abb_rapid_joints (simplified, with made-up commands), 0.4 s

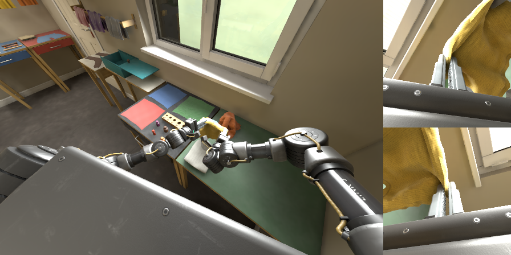R joints 70 -2 -123 95 -21 -105 64, 553 12 223, 98 -4 -19, 18 -17 97, 7. L joints 10 29 -42 108 10 -20 -39, 574 133 225, 89 -44 -15, -30 -30 -90, 7. Torso joints 899. Base. Head 22 53. Camera 119 28 787, 56 23 -80, 38 -93 0
T_ROB_R: MoveAbsJ [70.0,-1.8,-122.8,95.4,-21.2,-104.6,63.5], v10, fine, tool0;
T_ROB_R: g_MoveTo 7.3;
T_ROB_L: MoveAbsJ [9.9,28.5,-41.7,107.6,10.3,-20.4,-39.4], v10, fine, tool0;
T_ROB_L: g_MoveTo 7.1;
Set_torso [899.1];
Set_base [0.0,0.0,0.0];
Set_head [22.0,53.0];

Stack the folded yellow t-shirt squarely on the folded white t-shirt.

T_ROB_R: MoveAbsJ [69.6,-2.6,-123.6,94.4,-21.3,-105.8,63.7], v10, fine, tool0;
T_ROB_R: g_MoveTo 7.7;
T_ROB_L: MoveAbsJ [9.2,27.8,-41.7,106.9,12.1,-18.7,-41.2], v10, fine, tool0;
T_ROB_L: g_MoveTo 6.6;
Set_head [21.9,53.0];
